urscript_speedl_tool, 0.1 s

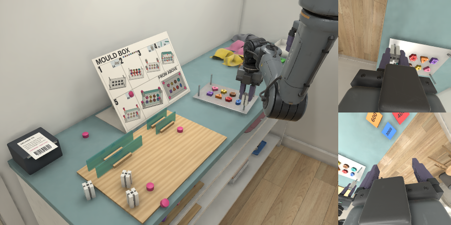R 604 457 1203, 0 100 0, 98 0 21, 94. L 321 574 959, 0 100 0, -84 0 54, 26. Base. Camera 655, 0 57 82, 100 -1 0

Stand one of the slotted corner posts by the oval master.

speedl(in_tool([0.000, 0.000, 0.000, 0.00, 0.00, 0.00]), a=5) # right
rq_move(0) # right
speedl(in_tool([0.002, 0.002, 0.076, 0.00, 0.00, 0.00]), a=5) # left
rq_move(254) # left
set_base([0.000, 0.000, 0.00])
